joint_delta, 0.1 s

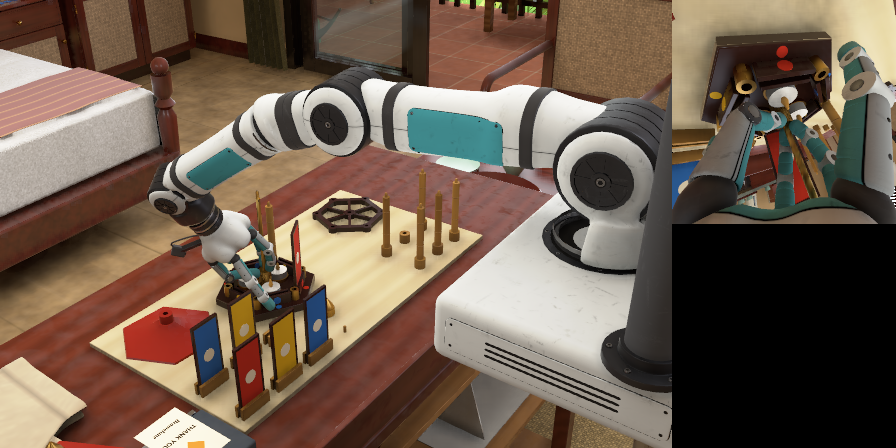R joints -5 85 40 -31 74 131, 696 -63 68, -20 -52 -83, -32 -77 56, 11, tips 0 -9 141, 90 -29 145, 8 13 147, -7 15 148, -90 -30 145. Torso joints 759. Base. Camera -240 844 875, 56 -68 -49, -78 -62 -4

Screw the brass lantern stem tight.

R504497513506486492489t500514490i500500500m486481485r514475482l500500500 T499 B500500500
